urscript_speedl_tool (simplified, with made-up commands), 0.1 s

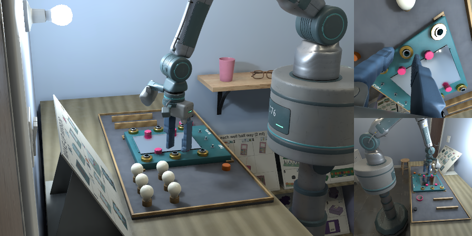R -9 593 1419, -4 100 2, -82 -5 57, 44. Base. Camera 663, 0 34 94, 100 -1 0

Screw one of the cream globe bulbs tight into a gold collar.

speedl(in_tool([0.080, -0.028, -0.055, 0.09, 0.00, -1.58]), a=5)
rq_move(129)
set_base([0.000, 0.000, 0.00])
